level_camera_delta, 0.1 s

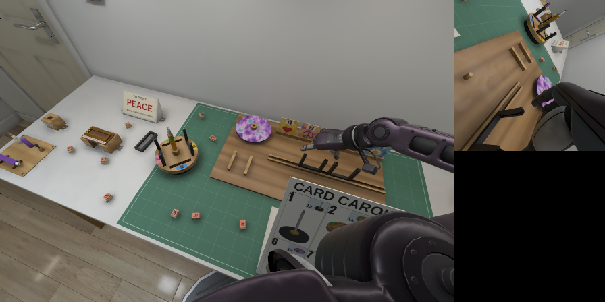R 284 516 368, 15 95 27, -94 5 35, 60, tips 13 -10 103, 13 89 104, 5 36 62, -8 34 55, -17 33 49. Base. Head -26 54. Camera 1428, 0 81 59, 100 0 0

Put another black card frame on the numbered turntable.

R498500501t500500500i500500500m500501499r500500500l500500499 B500500500 E501500
